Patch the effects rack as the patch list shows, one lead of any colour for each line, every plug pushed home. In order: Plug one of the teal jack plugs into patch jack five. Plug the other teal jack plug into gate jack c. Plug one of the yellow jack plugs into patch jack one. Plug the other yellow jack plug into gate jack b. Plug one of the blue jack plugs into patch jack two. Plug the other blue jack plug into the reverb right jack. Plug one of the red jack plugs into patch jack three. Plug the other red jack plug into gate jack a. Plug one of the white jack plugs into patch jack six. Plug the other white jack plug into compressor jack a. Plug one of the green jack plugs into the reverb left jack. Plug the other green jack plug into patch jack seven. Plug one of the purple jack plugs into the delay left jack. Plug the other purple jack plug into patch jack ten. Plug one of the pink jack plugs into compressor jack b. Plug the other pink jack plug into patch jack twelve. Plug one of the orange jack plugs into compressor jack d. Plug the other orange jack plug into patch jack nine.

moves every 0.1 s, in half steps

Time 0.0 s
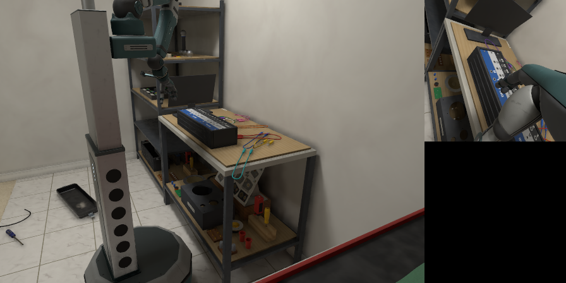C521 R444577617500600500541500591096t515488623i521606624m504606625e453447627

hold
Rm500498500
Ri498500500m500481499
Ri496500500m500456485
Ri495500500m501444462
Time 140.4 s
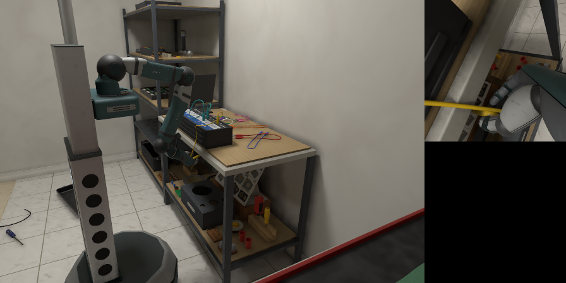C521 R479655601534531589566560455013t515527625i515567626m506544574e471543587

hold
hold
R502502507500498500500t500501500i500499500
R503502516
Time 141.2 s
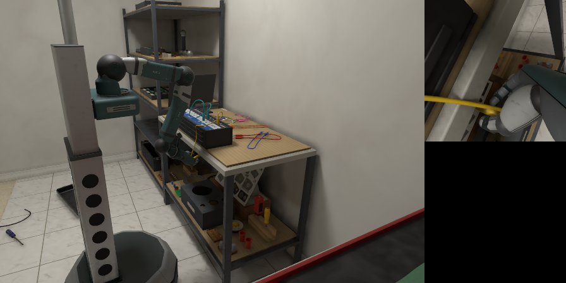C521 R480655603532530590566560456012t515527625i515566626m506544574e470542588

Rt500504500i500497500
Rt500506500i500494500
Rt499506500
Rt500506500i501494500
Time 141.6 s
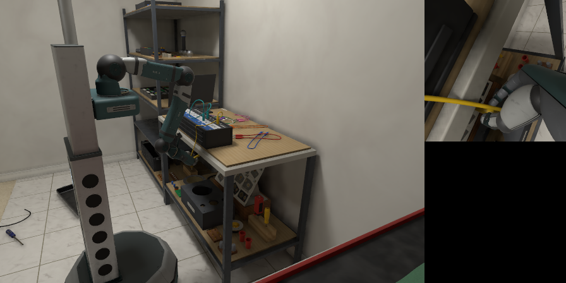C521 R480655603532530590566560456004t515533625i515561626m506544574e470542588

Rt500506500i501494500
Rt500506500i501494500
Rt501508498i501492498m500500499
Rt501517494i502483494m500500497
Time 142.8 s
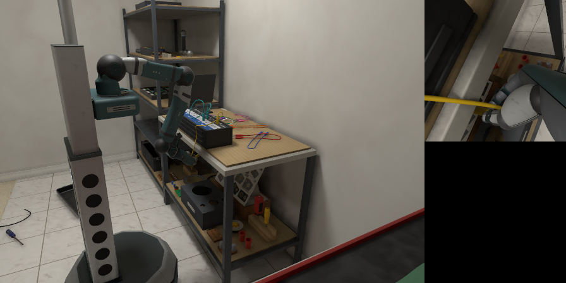C521 R480655603532530590566560456000t515536625i516556626m506544570e470542588

Rt501495499i500507499m500499504
Rt500492499i499510499
Rt501491500i499510500m500500503
Rt500494500
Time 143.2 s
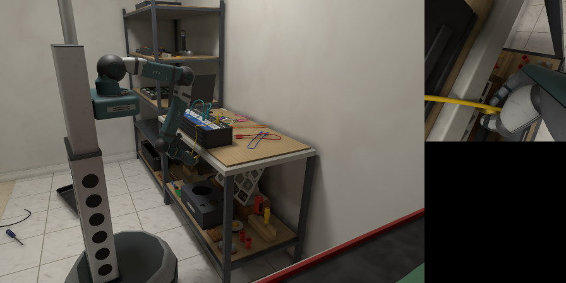C521 R480655603532530590566560456011t515528624i515565625m506544574e470542588

Rt500498500i499502500
Ri500499500
Rt500501500
hold
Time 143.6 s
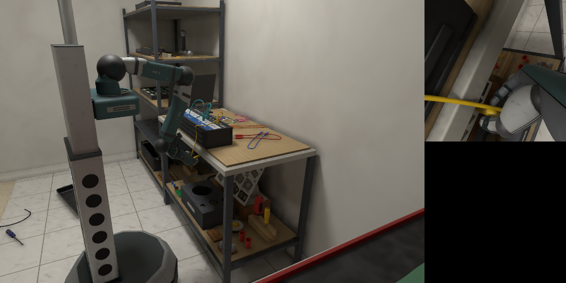C521 R480655603532530590566560456012t515527624i515566625m506544574e470542588

hold
hold
hold
hold
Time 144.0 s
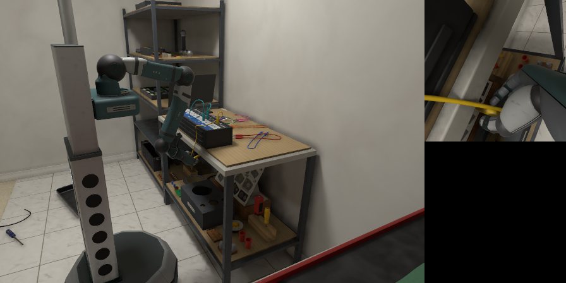C521 R480655603532530590566560456012t515528624i515566625m506544574e470542588

R496502501500498500500
R492506504
hold
R497502501
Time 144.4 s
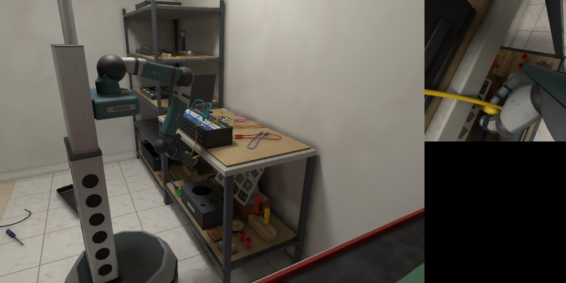C521 R479656604531530590567560456012t515528624i515566625m506544574e469543589

hold
hold
hold
Rt500504500i500496500
hold
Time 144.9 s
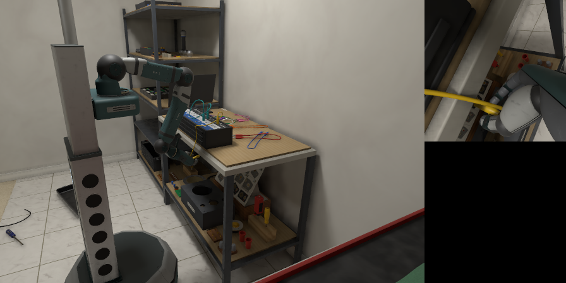C521 R479656604531530590567560456009t515530624i515564625m506544574e469543589

Rt500504500
Rt500504500i500496500
Rt500504500i500496500
Rt500504500
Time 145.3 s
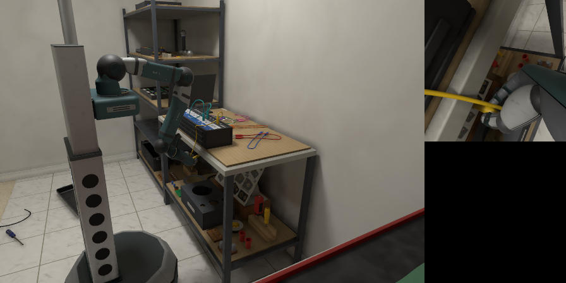C521 R479656604531530590567560456004t515533625i515561626m506544574e469543589

Rt500504499i501495499
Rt501514495i502486495m500500497
Rt502522491i504478491
Rt502524491i504477490m500500497
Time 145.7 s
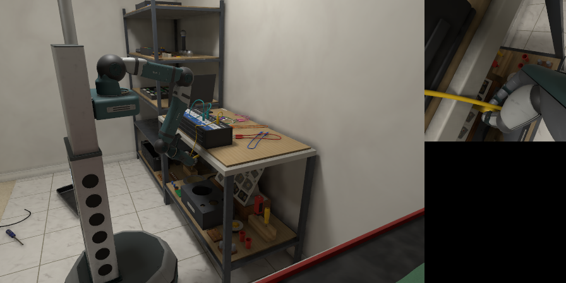C521 R479656604531530590567560456001t515535624i516559625m506544572e469543589

Rt502516495i503484494m500500497
Rt501510497i500490497m500500497
Ri498491497m500500497
Rm500500497
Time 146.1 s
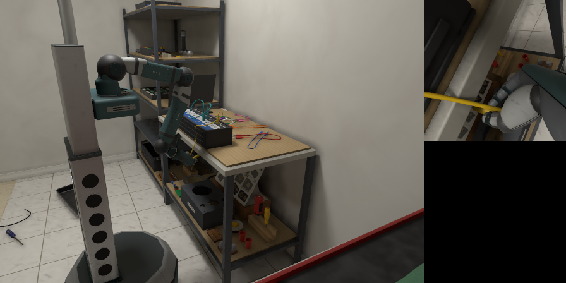C521 R479656604531530590567560456002t514535624i516559625m506544570e469543589

Rm500500497
R499500497498498499500
R490500486487492496500m500500497
R478500476475484492500
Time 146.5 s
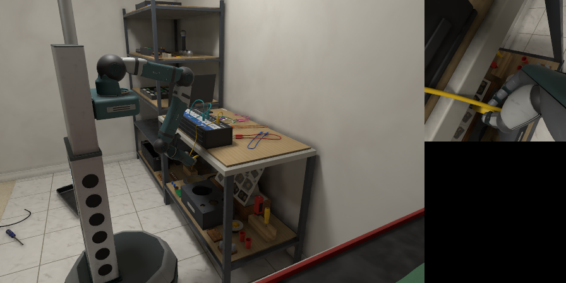C521 R477656602529535589569556455002t514535624i516559625m506545567e470543589

R472498476469480492500
R474496483469476492500m500500497
R477494495470474495500
R477492501472474495500
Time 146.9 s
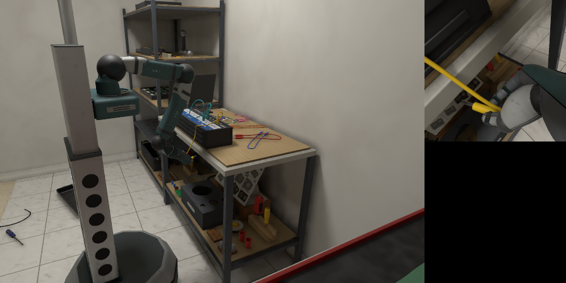C521 R472656599516553583579543457002t515535624i516559625m506545564e471540588

R477490505473472498500
R479490506473472498500
R479490508474470496500
R480486508474470496500
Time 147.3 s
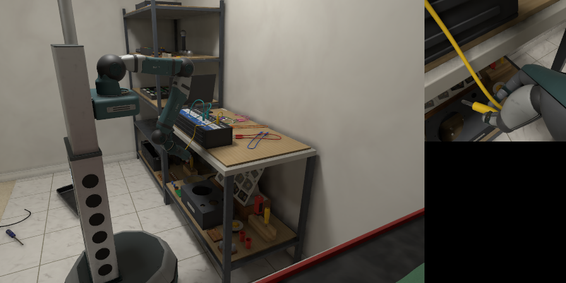C521 R467654599502568574588533467002t515534624i516559625m506545564e470533590

R482482509476470496500
R488474511477470495500
R490466511477468493500
R494458513478468491500
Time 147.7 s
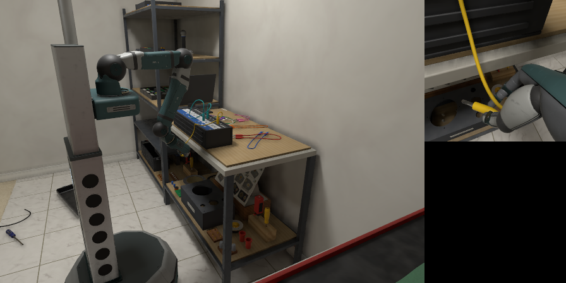C521 R464649601490579560595525482002t515535624i516559625m506545564e468522592

R500448515481468488500
R503440516482468486500
R505436516482468486500
R507434517482468486500
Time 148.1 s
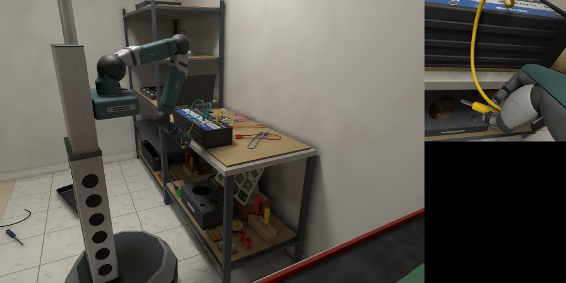C521 R465637603486588546599514502002t515535624i516559625m506545564e465507592

R507432517483468486500
R505432518483468486500
R505434518483468486500
R505434516483468486500
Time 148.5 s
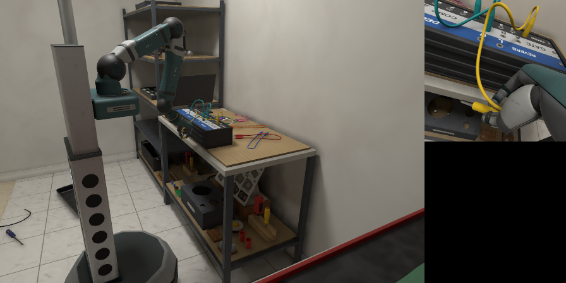C521 R466624606487594532597506524002t515535624i516559625m506545564e459489589

R505434516483468486500
R505434516483468486500
R505436516483468486500
R507438517484468484500
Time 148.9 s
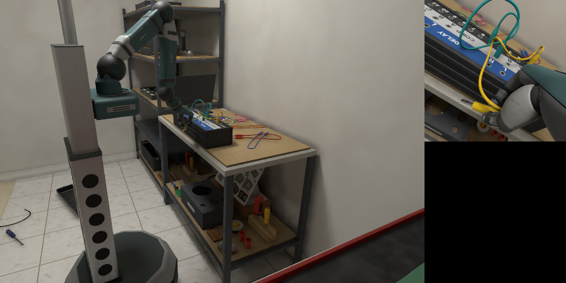C521 R468610608491598518589500545002t515535624i516559625m506545564e449473584

R507440517484466484500
R510442516484468484500
R512444516485468482500
R512446516485468482500
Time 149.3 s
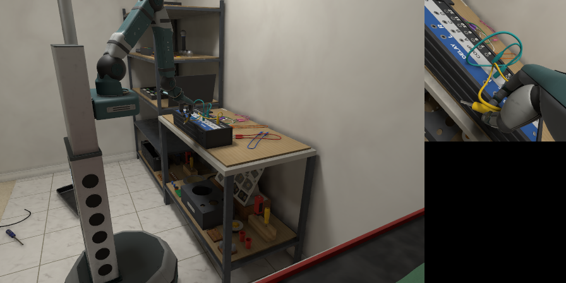C521 R470599611501600505576496564002t515535624i516559625m506545564e440462577

R513448517485468482500
R514450515485470482500
R516452516485470481500
R516452516485470481500
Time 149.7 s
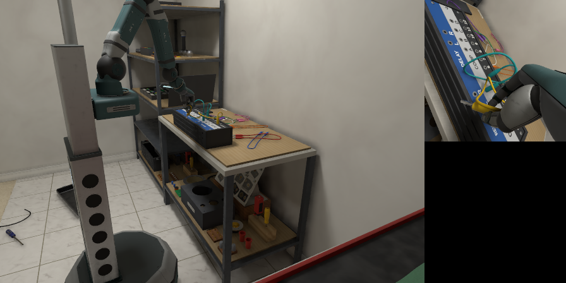C521 R474588614514599496560495580002t515535624i516559625m506545564e432455571

R518454516485470481500
R520458517485470481500
R524464516486470479500
R528472517486470477500
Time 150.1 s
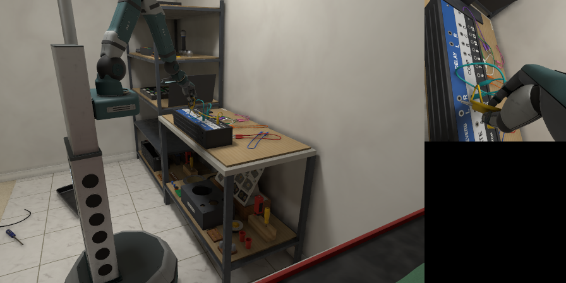C521 R479580617530595490541496591002t515535624i516559625m506545564e427451567

R532482517486472477500
R537490516487474475500t501512496i501488496m500500499
R543496516487474475500t501511497i501489497
R544504519488476473500t502514496i502487496
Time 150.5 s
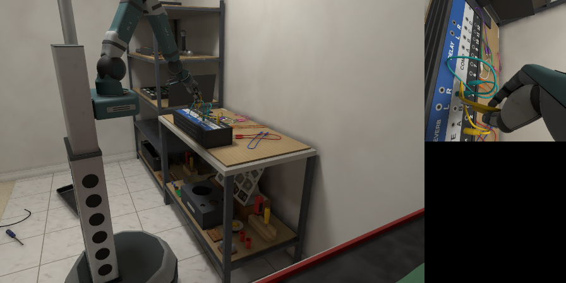C521 R487578620548587489522500598002t514534624i516558626m506545563e428452568

R543524518489478475500t502511497i502489497
R537544516490482480500t502515495i502487495
R526558510t502514496
R515558507t502512496i502489496
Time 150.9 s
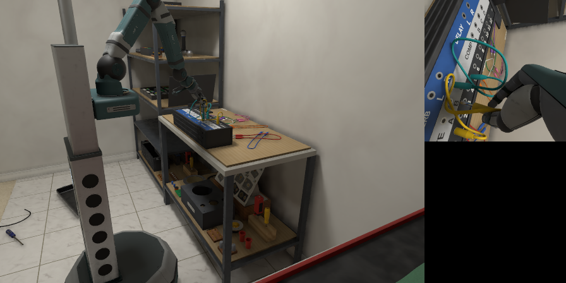C521 R495587623559580489513504599002t514534624i516558625m506545563e437459575

R506538502501500498500
hold
hold
hold
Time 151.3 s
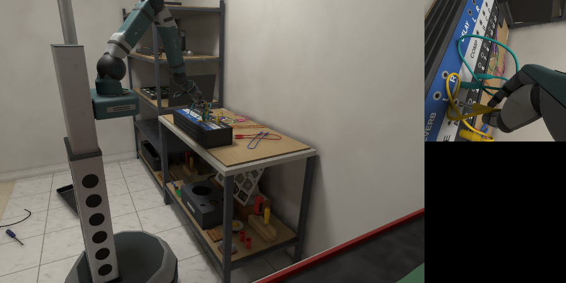C521 R495590623559580490512504599002t514534624i517558626m506545563e440463578

hold
R497504501498494493500
R495508503496488486500
R493510502495486482500
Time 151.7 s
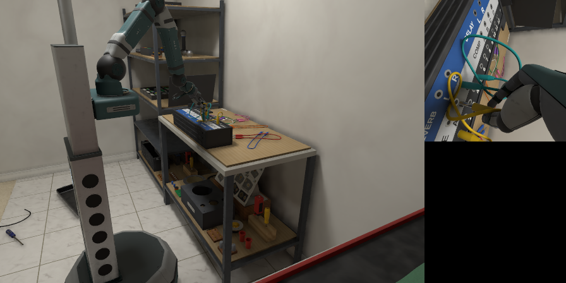C521 R494591624564576492507505600002t514534624i517558626m506545563e440463579

R495508503497486482500
R497504501498492487500
hold
hold
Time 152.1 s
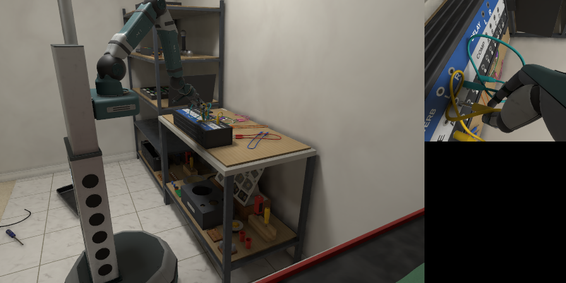C521 R494592624570571495502505600002t514534624i517558626m506545563e442465581

R500506500500500500500
R500510500
R500514500
R501516498
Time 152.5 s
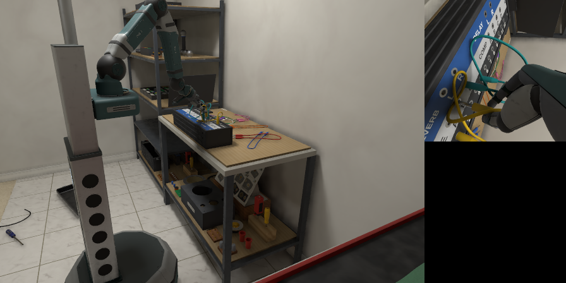C521 R494594624570571495502505600002t514534624i517558626m506545563e443467582

R501516498
R502514501
hold
R500504500
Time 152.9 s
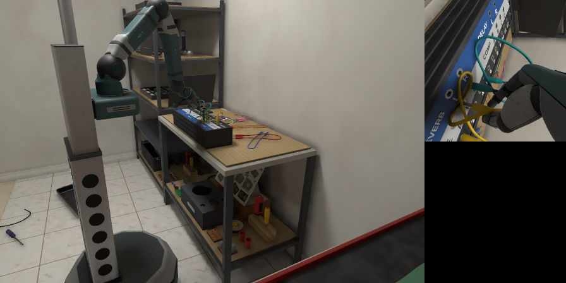C521 R494596624570571495502505600002t514534624i517558626m506545563e444469583

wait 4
R500500500
Rt501508498i500493498m500500502
Rt501501499i499500499m500500504
Rt501496500i499505500m500498508
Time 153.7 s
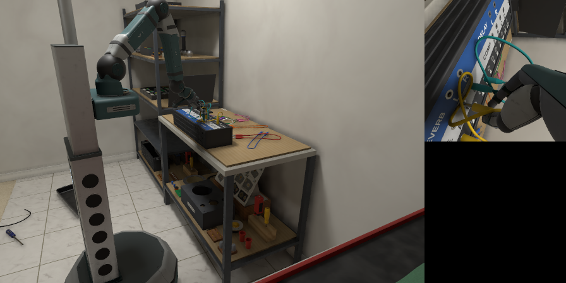C521 R494596624570571495502505600003t514534624i516558626m506545564e444469583

Rt501495500i499506500m500499510
Rt501495500i499507500m500500509
Ri499506500m500501507
Rt500499500m499501506
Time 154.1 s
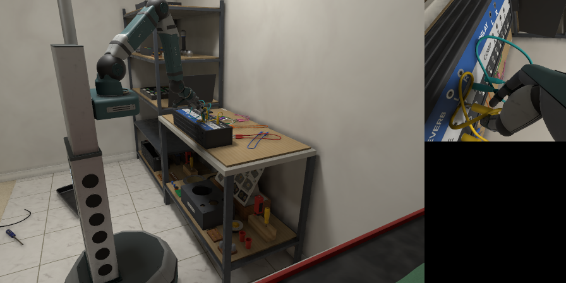C521 R494596624570571495502505600008t515529624i516562625m507543572e444469583

R503500503m499501506
R505498504506506506500i499505501
R508498502511514510500t500501500m500502504
R508498502515518513500
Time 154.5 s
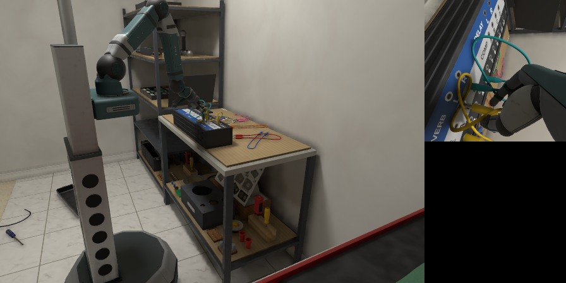C521 R494596624567574494508501600010t515529624i516564625m506543575e444468583

R510496503514518515500i499504501
R512496502516518516500
R512496502517518514500
R512496502516520516500m500501503
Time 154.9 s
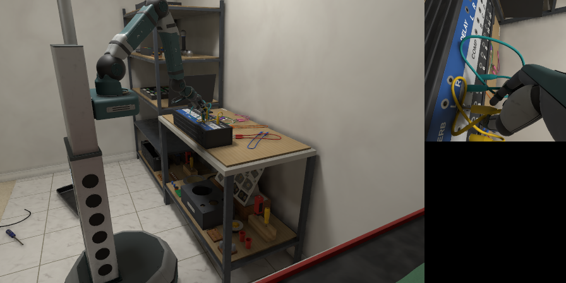C521 R494595623558581495520492598011t515529624i515566626m506544575e444468582

R512498502514518515500i499502500
R510506501513516513500
R506514500510512509500i499501500m499500501
Ri499500500m499500501
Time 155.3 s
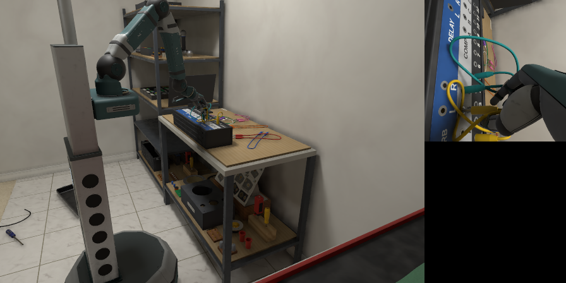C521 R495596623552586496530486594011t515529624i515567626m506544575e445468581

Rm499500501
Ri500499500m500500501
Ri500499500
Ri500498499m500499500
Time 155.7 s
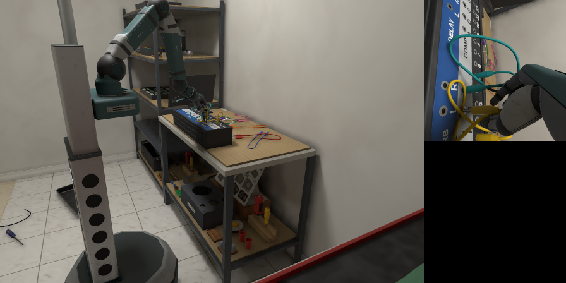C521 R495596623551586496531486594011t515529624i515566626m506544575e445468581

Rt500505500i501493500
Rm500500499
hold
Rt500505500
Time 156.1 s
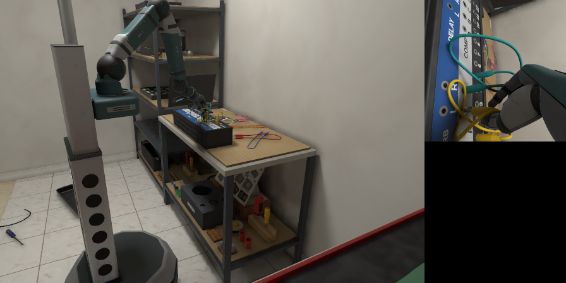C521 R495596623551586496531486594005t515532625i516560626m506544574e445468581

R500504500t500504499i500495499
Rt501512497i502487496m500499498
Rt502520493i504480492m500500497
Rt502522492i504478491m500500497
Rm500500497
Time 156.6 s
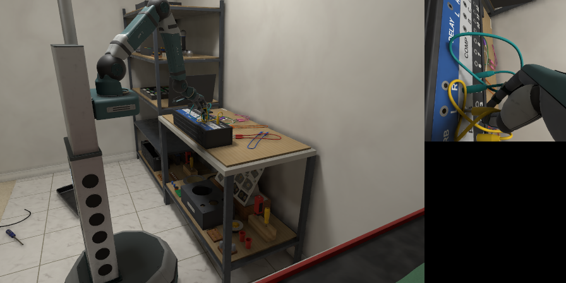C521 R495597623551586496531486594002t515533624i518556625m506545572e445468581

Rm500500497
hold
Rt503522492m500500497
hold
Rt504529487i504473486m500500497
R503506499t507542477i508461475
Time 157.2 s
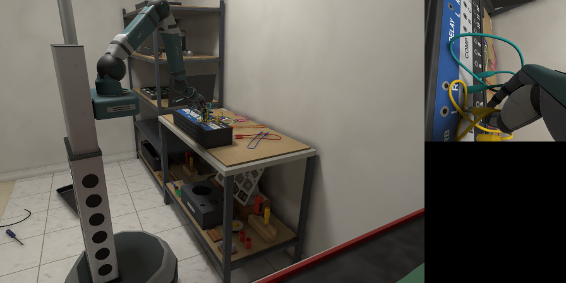C521 R495597624551586496531487594002t514534624i517556625m506545569e445468582

R503510499t507544475i508459472m500500497
R500514500i509459471
R500516500t508544474i509458471m500500497
R503520499
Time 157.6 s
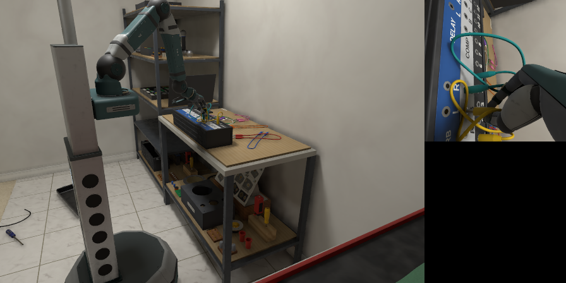C521 R495597624551586496531486594001t513535624i516556625m506546567e446469582

R503522499
R503520497
hold
hold
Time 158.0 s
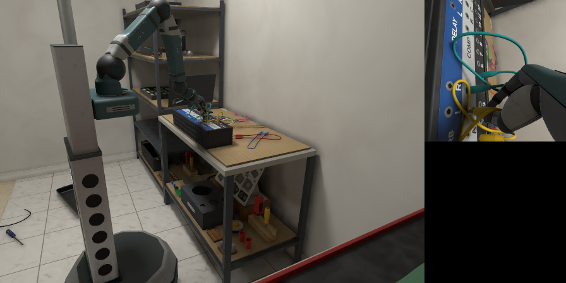C521 R495598624552586496531486594001t512536623i516557625m506547566e447470583

R503510499
R500504500t508541478i509458473
Rt507532485i507467482m500499500
Rt504512496i502488495m500498504
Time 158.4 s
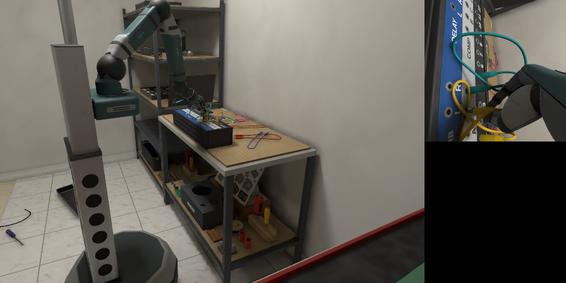C521 R495598624551586496530486594001t512535624i516557625m506546567e446470582

Rt503497500i499504499m500497506
Rt503496501i499506500m500498507
R503504499500500500500t503495501i499506500m500498505
Rt503496501m500499506
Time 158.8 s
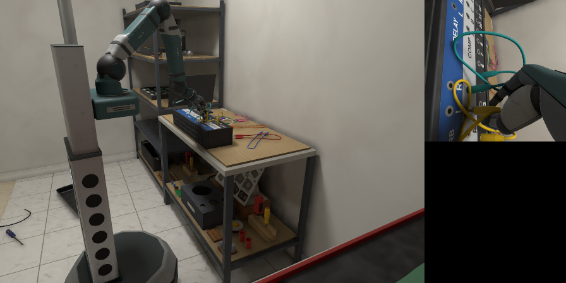C521 R495598623551586496530486594007t514531624i515562625m506543571e446470582

Rm500500505
R504502501i500503500m500500506
R501488503m500501506
R501474503496498501500
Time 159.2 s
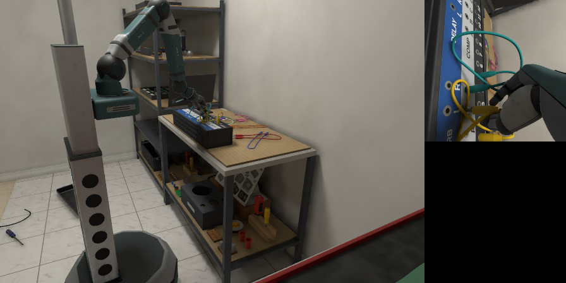C521 R495597623551586496530487594008t515530625i516564625m507542575e446469582

R501466503490492499500m500502505
R499470502484488499500i499501500
R499480502487490500500t500501499i499500500m499500500
R499492502494496500500i499499500m500500497
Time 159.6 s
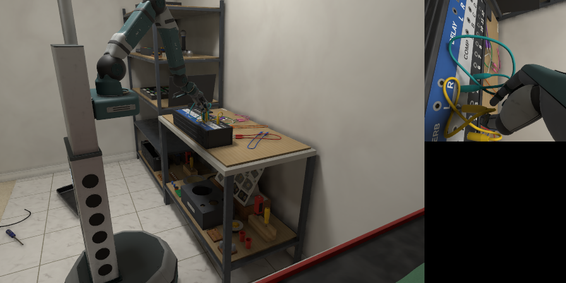C521 R495592623552585492524495597009t516530624i515565625m506544578e441464579

Rt499501500
Rt499504500i500496500m500500497
Ri500495500
Rt500504500i501495500
